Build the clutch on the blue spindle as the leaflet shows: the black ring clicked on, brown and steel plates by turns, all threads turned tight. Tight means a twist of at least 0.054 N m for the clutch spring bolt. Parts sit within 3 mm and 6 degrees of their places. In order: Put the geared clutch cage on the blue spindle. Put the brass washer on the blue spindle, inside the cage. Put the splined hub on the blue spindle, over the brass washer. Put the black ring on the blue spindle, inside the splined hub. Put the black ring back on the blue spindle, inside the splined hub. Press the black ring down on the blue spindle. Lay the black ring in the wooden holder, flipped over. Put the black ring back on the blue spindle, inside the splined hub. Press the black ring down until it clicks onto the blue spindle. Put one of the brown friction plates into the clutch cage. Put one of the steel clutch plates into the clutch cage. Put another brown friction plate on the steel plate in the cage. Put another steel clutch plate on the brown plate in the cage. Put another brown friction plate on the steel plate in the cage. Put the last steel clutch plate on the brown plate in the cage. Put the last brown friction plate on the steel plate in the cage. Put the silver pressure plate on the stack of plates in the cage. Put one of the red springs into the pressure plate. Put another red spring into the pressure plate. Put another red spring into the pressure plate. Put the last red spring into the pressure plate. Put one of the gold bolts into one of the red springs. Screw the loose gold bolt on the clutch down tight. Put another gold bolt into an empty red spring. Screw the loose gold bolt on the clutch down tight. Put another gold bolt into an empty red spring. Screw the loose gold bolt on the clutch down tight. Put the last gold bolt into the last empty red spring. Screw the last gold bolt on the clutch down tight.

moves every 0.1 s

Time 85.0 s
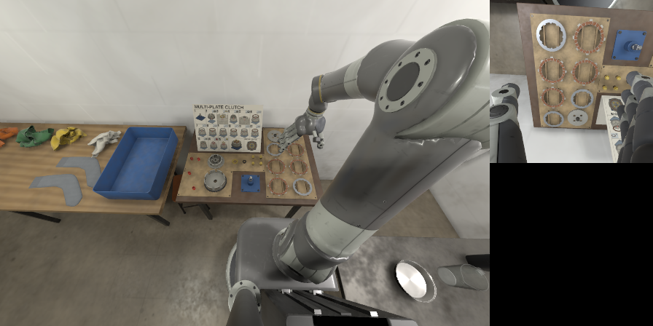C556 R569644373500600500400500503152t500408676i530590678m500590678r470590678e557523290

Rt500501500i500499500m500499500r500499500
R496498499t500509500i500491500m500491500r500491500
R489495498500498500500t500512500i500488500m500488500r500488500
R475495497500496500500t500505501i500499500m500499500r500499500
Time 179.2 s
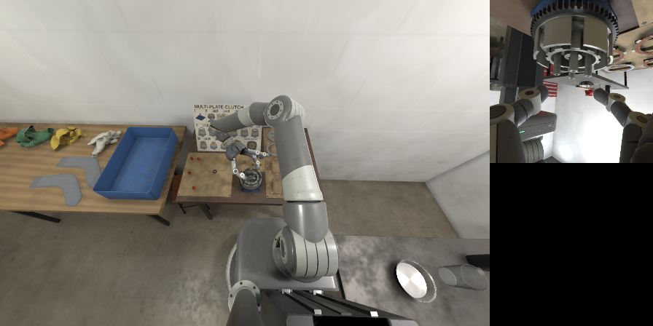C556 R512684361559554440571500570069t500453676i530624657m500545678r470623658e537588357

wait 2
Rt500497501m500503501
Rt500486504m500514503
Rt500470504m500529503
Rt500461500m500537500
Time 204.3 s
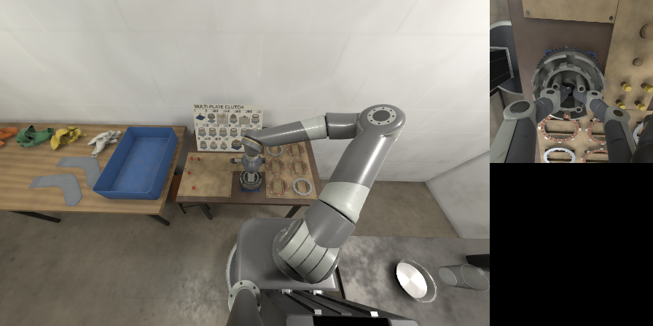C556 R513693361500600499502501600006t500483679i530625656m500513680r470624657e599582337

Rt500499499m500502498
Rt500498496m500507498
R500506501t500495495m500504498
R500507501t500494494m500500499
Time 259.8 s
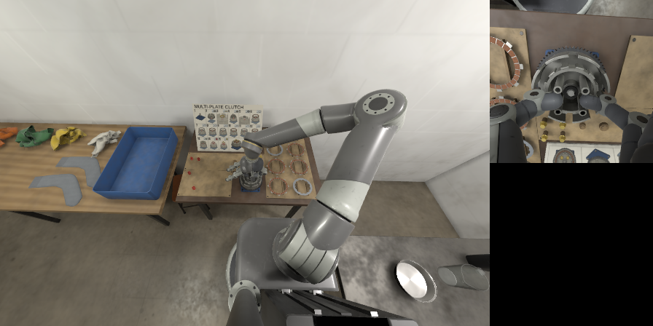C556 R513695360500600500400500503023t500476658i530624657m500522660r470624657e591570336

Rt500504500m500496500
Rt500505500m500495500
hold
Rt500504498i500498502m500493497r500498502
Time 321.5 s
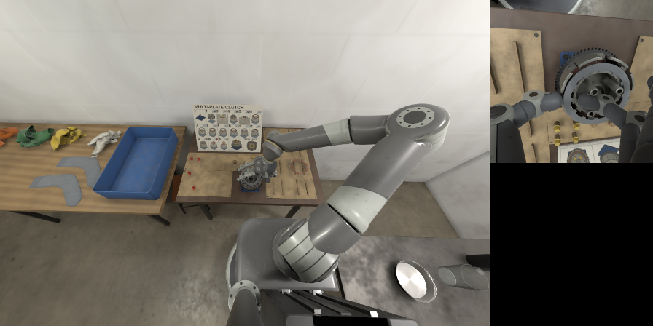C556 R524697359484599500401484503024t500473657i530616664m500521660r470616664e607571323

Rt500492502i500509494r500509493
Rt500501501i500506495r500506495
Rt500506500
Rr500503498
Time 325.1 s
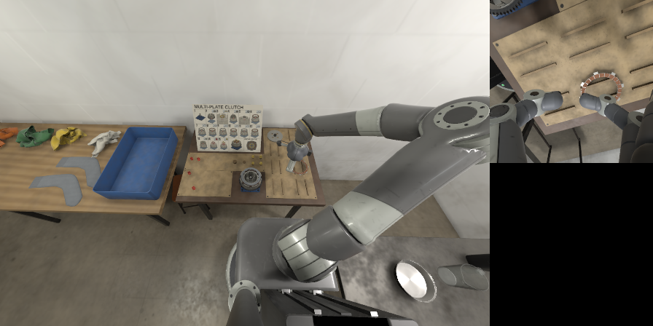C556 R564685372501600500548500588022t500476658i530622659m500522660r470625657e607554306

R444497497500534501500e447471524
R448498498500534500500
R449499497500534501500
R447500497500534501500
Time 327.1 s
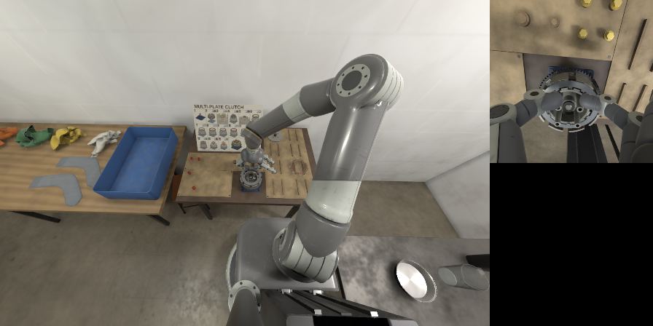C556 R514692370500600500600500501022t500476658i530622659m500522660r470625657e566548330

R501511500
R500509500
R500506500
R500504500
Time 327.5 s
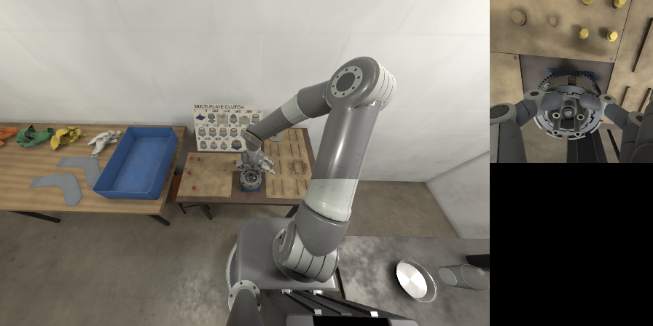C556 R514696370500600500600500501022t500476658i530622659m500522660r470625657e565550333

R500503499
R500502499
R500502500
hold
Rm500501501
hold
Rt500504500i500502498m500496501
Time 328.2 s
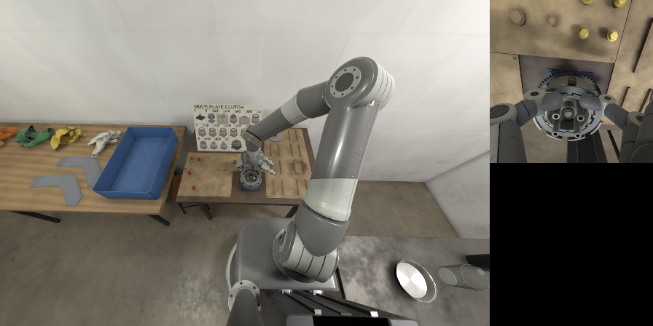C556 R514696370500600500600500501022t500476658i530622659m500521659r470625657e565550333

hold
Rt500504500
Rt500504500m500496500
Rm500496500
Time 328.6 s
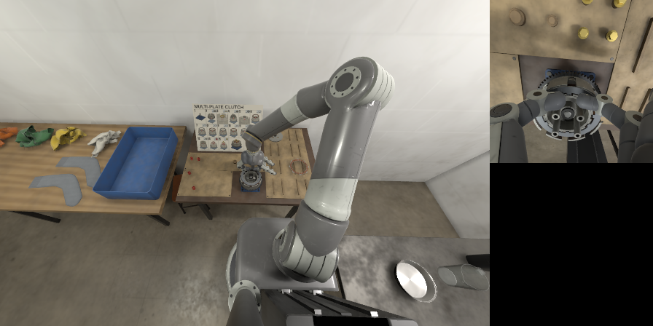C556 R514696370500600500600500501013t500480658i530621660m500517659r470625657e565550333

Rt500503501m500496501
Rt500503501m500496501
Rt500503501m500496501
Rt500504500m500496500
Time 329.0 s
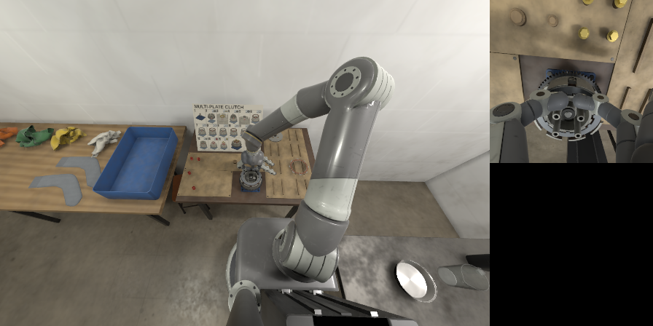C556 R514696370500600500600500501004t500484658i530621660m500512660r470625657e565550333

Rm500495500
Rt500504500
Rt500499500m500499500
Rt500501499i500499500m500498498r500496503
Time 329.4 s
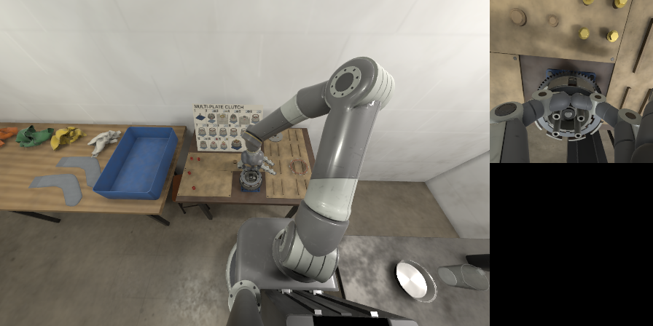C556 R514696370500600500600500501000t500486658i530621660m500509660r470625657e565550333

Ri500497503r500493506
Rt500502499i500496503m500497498r500493506
Ri500498502m500497499r500492506
R500501499500501500500i500498502
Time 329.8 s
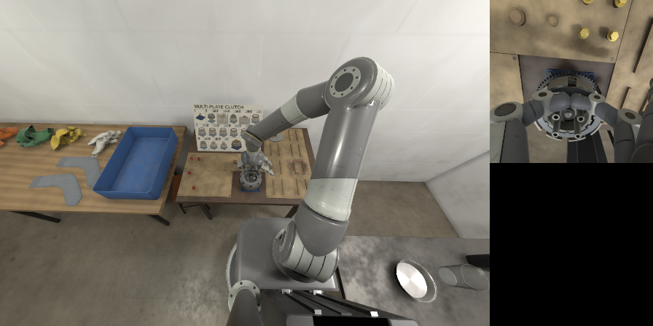C556 R514696370500600500600500501000t500487657i530616664m500507658r470615665e565551333

Ri500496503r500495503
R500500499500501500500i500498502r500494504
R500500499r500494504
R500500499500501500500r500494504
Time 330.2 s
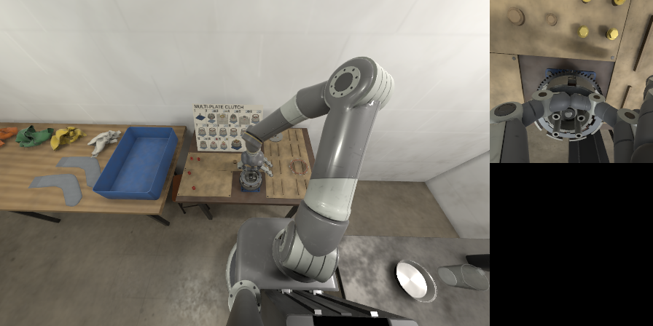C556 R514696369500600500600500499000t500487657i530613667m500507659r470608669e565550333

R500500499
R500500499500501500500i500499500
R500500499500502500500
Ri500498501
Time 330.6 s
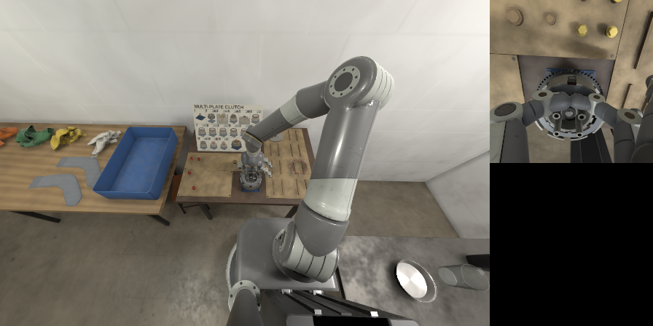C556 R514696369500600500600500497000t500487657i530612667m500507659r470606671e564550333

Ri500495503
Ri500494504
Rt500501500i500495503m500499500
Ri500499500r500502499
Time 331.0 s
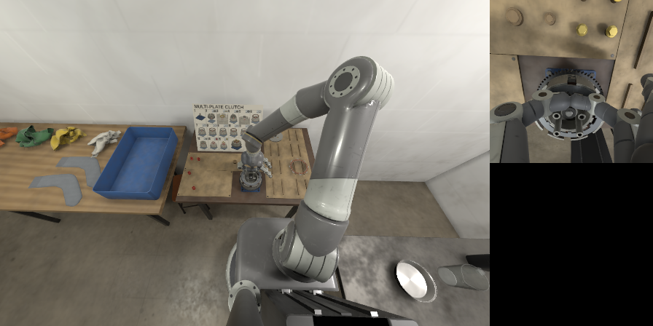C556 R514696369500600500600500497000t500487657i530606670m500507659r470606671e564550333

Ri500502499r500503498
Rt500502500m500498499
Ri500501499r500501499
Rt500498500i500504497m500503500r500505497
Rt500492501i500512492m500510501r500512491
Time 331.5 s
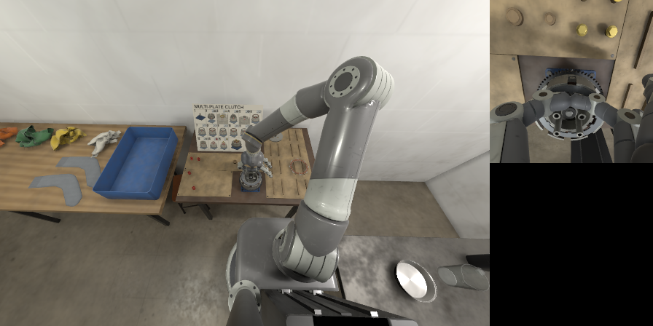C556 R514696369500600500600500497000t500487657i530609669m500508659r470609669e564550333

Rt500489501i500515489m500514501r500515489
Ri500512491m500512501
Rt500494500r500506495
hold
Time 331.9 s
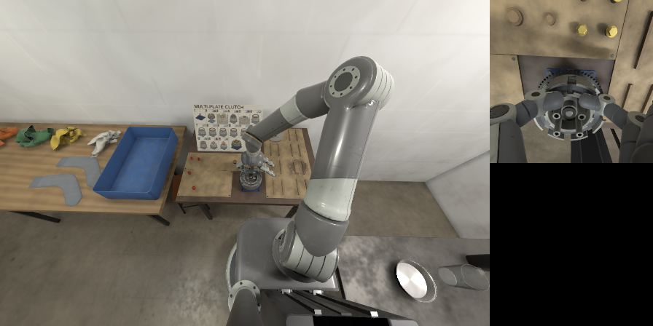C556 R514696369500600500600500497021t500477658i530624657m500521660r470624658e564550333

hold
hold
hold
R501498500
R501492500
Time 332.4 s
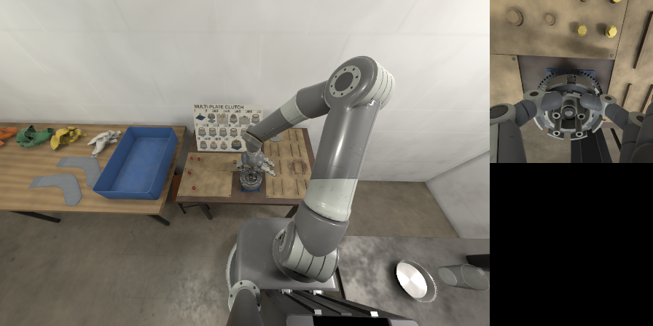C556 R514696369500600500600500497023t500476658i530623658m500522660r470624657e564550332

R501485499
R503480499500498500500
R509480500500495500500e512491487
R522488502499488500500e521496488
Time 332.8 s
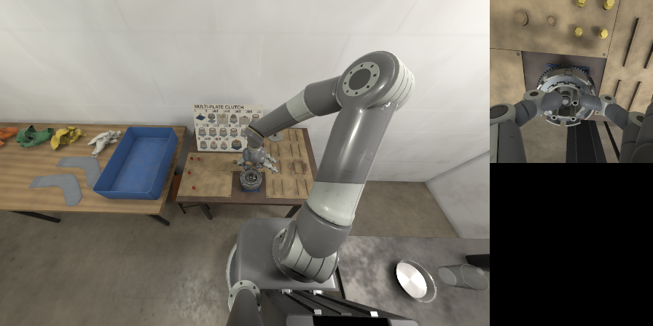C556 R517688369500600501600500503023t500476658i530623658m500522660r470624657e567546327

R537497503499480500500e527500489
R548500503500473500500e533502486
R554500503500468500500e537503483
R554500503500467500500e537505482
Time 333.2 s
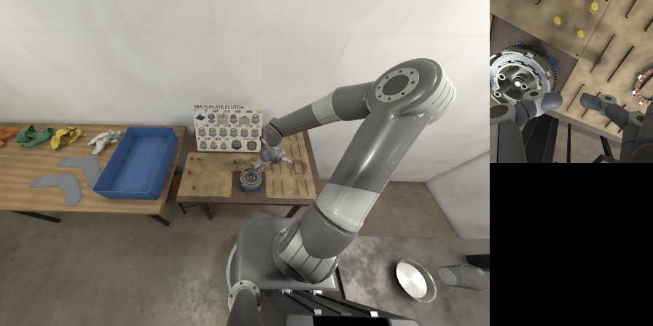C556 R539688370500600500589500545023t500476658i530623658m500522660r470624657e581546321

R552500503500466500500e534506482
R551501503500466499500e535509481
R551502503500466499500e535513482
R551504504500467500500e532513482
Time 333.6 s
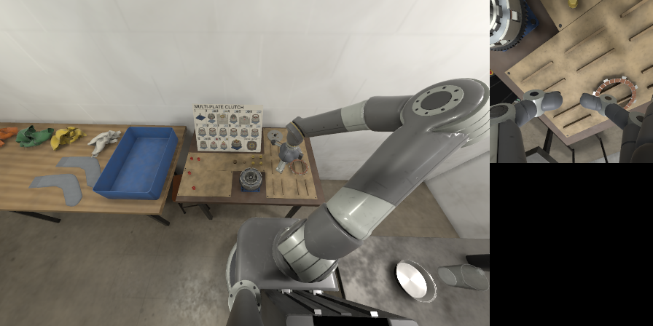C556 R561688372500600500555500583023t500476658i530623658m500522660r470624657e597550312

R553511504500466500500e530516486
R557522503500466499500e530522490
R551532503500471499500e527527497
R539537502500478499500e521529504
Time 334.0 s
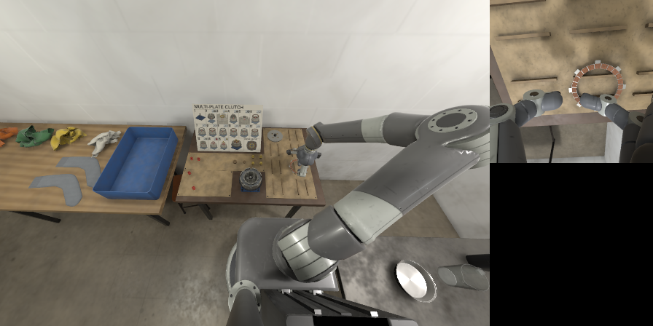C556 R584699373499600500512500599023t500476658i530623658m500522660r470624657e611560307

R523532502501486499500
R509521501
R502511500500499499500
hold
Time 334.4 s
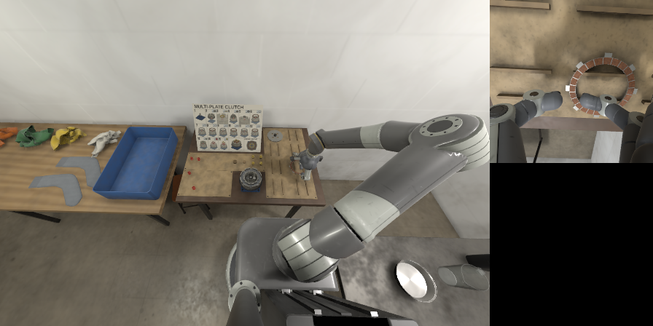C556 R589707373500600500503500600023t500476658i530623658m500522660r470624657e615567310

hold
hold
hold
hold
R499506501
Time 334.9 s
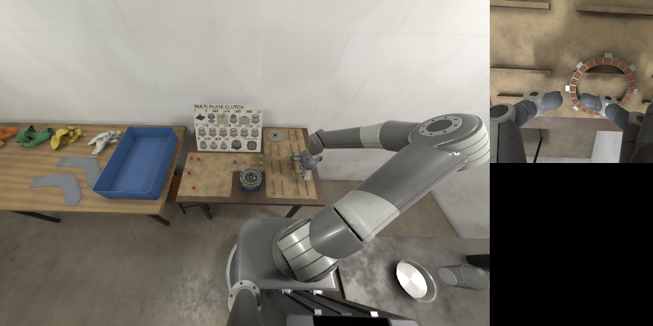C556 R588707373500600500503500600023t500476658i530623658m500522660r470624657e615567310

R499512501
R499514501
R500513500
R500509500
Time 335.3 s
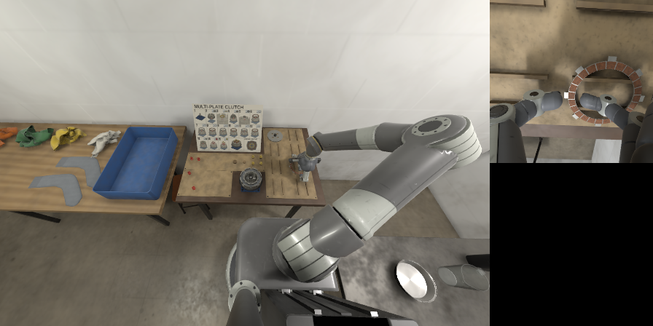C556 R588713373500600500503500600023t500476658i530623658m500522660r470624657e615571313

R500505500
hold
hold
hold
Rt500506500m500495500
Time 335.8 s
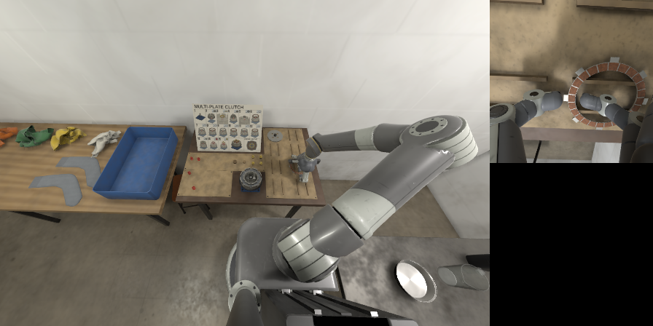C556 R588714374500600500503500600023t500476658i530623658m500522660r470624657e615571314

hold
Rt500506500m500495500
Rt500504500m500495500
Rt500503500m500495500
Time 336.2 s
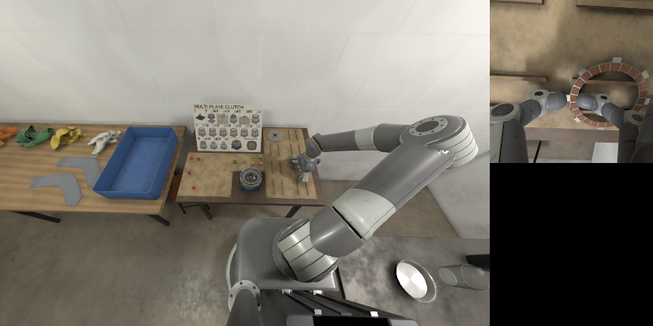C556 R588714374500600500503500600011t500482658i530623658m500516661r470624657e615571314

Rt500499500m500498500
Rt500500499i500500499m500497498r500498501
Ri500497503m500496497r500494505
R500497500t500503499i500495504m500496498r500493506
R500489500t500503499i500495504r500492506
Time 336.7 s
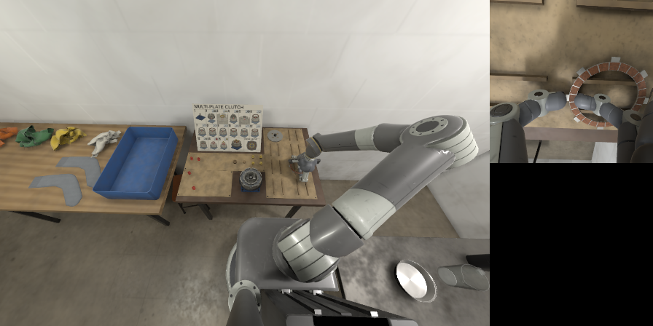C556 R588714374500600500503500600009t500481658i530619662m500514659r470620661e615571313

R497477499i500496503r500492506e499486489
R493464498501503500500i500494504r500492506
R483456497501508500500m500496498r500492505
R468452495501513500500i500495504
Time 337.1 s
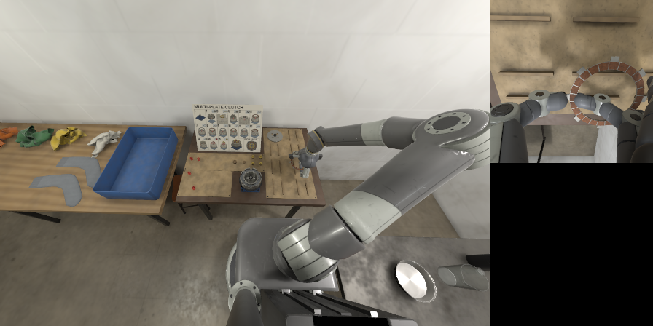C556 R584699373500600501509499600009t500482658i530612667m500514660r470610668e611561308

R453455493501520500500i500494504r500496502e473465490
R442463491501527500500i500496502r500497502e468468497
R440475490501530500500i500501499e458469506
R444488491501530500500i500498501r500497502e453474513
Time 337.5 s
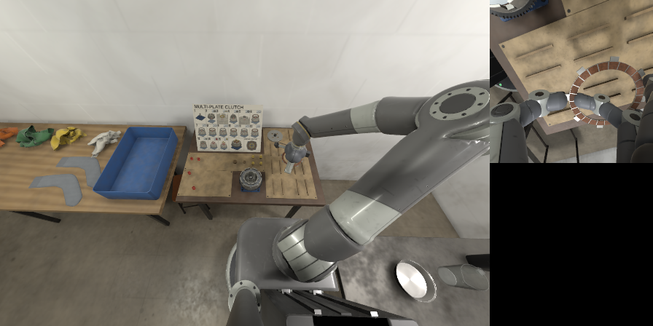C556 R561683369502600503545496589009t500482658i530609669m500514660r470608669e596545306

R447496492501530500500i500496502
R449499492501530500500
R450500492502531499500
R447500491501532499500e463496518
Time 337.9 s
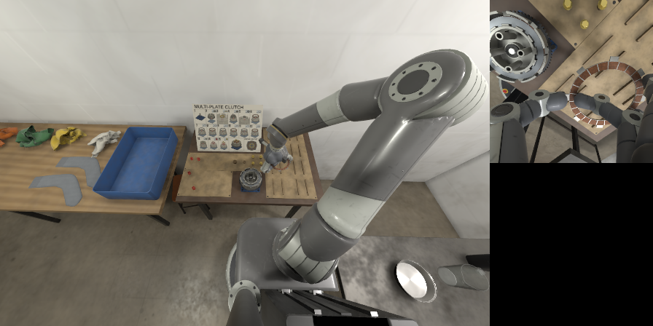C556 R538682366505600504581493559008t500482658i530608669m500514660r470608669e576539313

R443500491501532499500e464500519
R443500491501531499500e462502520
R442500491501528499500e461504519
R447500492500524499500e465506517
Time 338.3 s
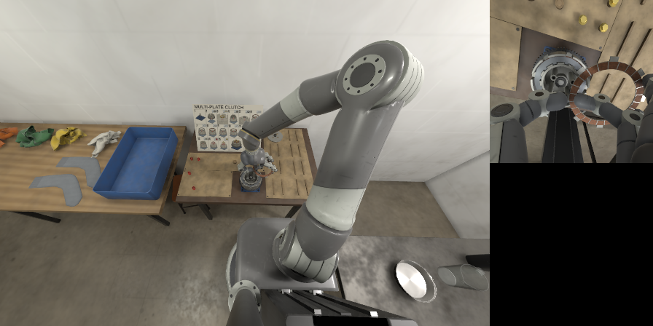C556 R513682362509600502598491516008t500482658i530608669m500514660r470608669e560539322

R460502493500517499500e474507513
R475504496500510500500
R488508498500505501500
R497509500
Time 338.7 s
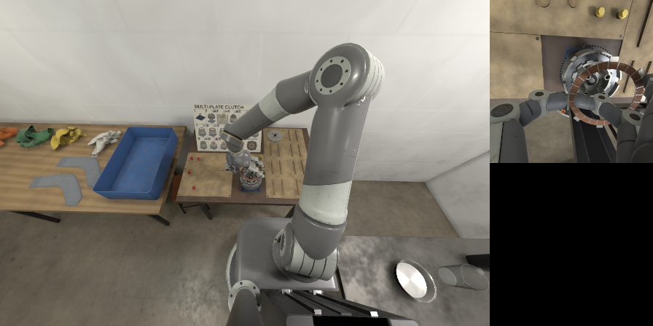C556 R501684360510599500599490497008t500482658i530608669m500514660r470608669e551542327

R500506500
hold
hold
hold
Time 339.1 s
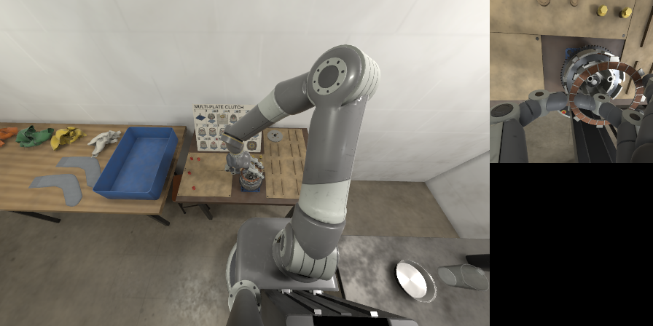C556 R500686360510600500599490497008t500482658i530608669m500514660r470608669e551543328

R500505501500502499500
R499510502500504499500
R499515502
R500516501
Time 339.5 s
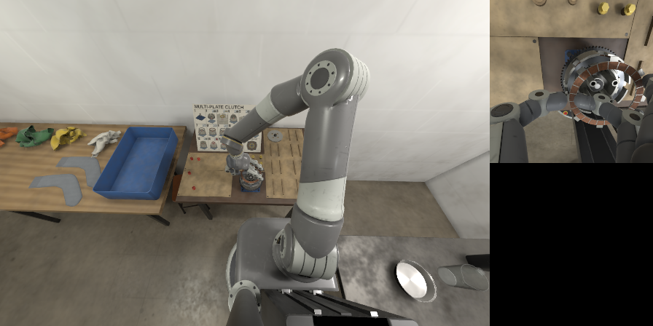C556 R500691360511599499599489494008t500482658i530608669m500514660r470608669e549545331

R500515500
R500512500
R500509499
R500506500
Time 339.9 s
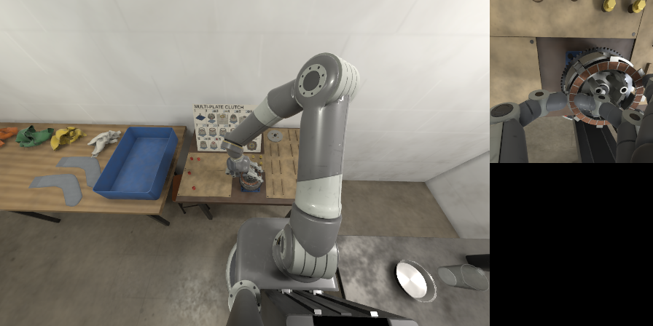C556 R500696360511599499599489494008t500482658i530608669m500514660r470608669e547549334

R500504500
R500502500
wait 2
R500500500m500497498
Rt500501500i500499500m500499500r500499500
Rt500499500i500500501m500501500r500500501
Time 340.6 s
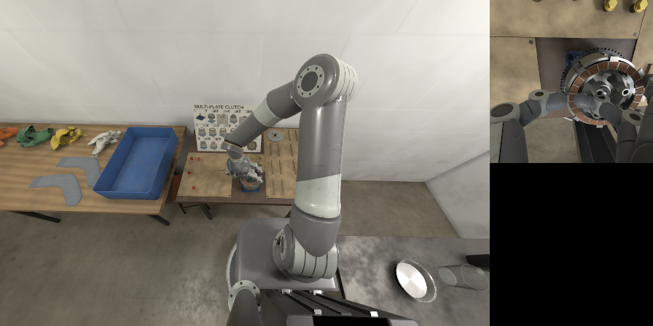C556 R500697360511599500599489494009t500482658i530608669m500514660r470608669e547549335

Rt500498500i500500501m500503500r500500501
Rt500496500i500499500m500504500r500499500
Rt500495500i500499500m500505500
Rt500497500i500507495m500505500r500507494
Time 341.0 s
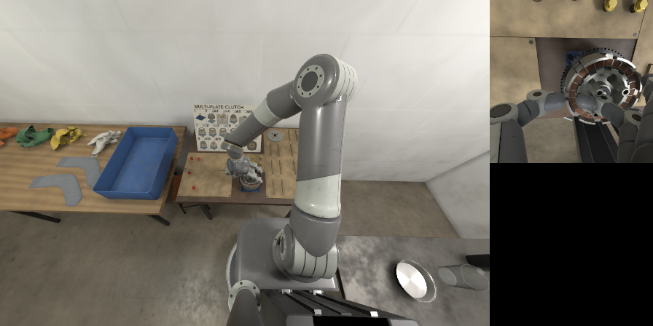C556 R500697360511599500599489494015t500479658i530607670m500518661r470607670e547549335

Ri500512492r500512492
Ri500512491r500511492
Ri500509493r500509493
R500499500i500506495r500506495
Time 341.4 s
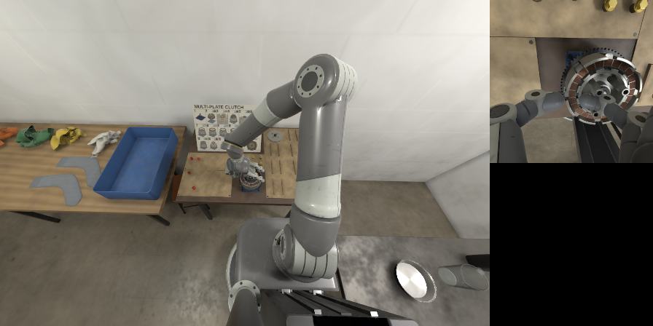C556 R500697360511599500599489494020t500477658i530620661m500521661r470619661e547549335

R500493500i500504497r500505496e506498498
R500485500499501500500i500503498
R502476501499503500500
R504472504500505501500
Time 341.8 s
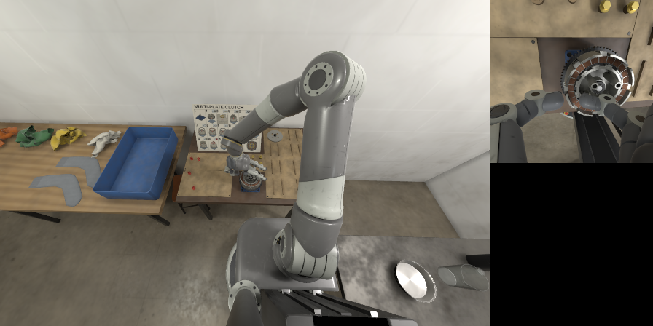C556 R500690360511599499599489492021t500477658i530624657m500521661r470624657e549546331

R510479510500514501500
R517490519500524502500
R525498529501535502500i500502498e517503500
R531500535501543502500e516504502
